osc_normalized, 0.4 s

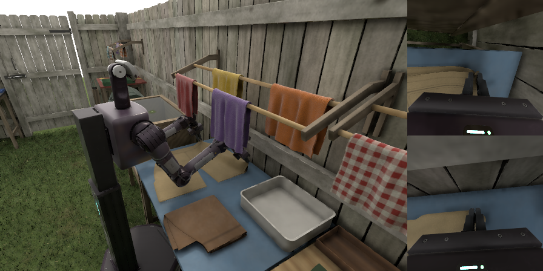R 654 -301 75, 57 -11 -81, -21 -98 -1, 2. L 643 156 52, 34 -7 -94, 92 -19 34, 8. Base. Camera -277 -1001 811, 57 69 -44, 77 -64 -1

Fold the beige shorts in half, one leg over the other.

[-0.101, 0.012, 0.147, -0.027, -0.095, 0.004, 1.00, -0.036, 0.008, 0.076, -0.034, -0.110, -0.002, 0.89, 0.000, 0.000, 0.000]
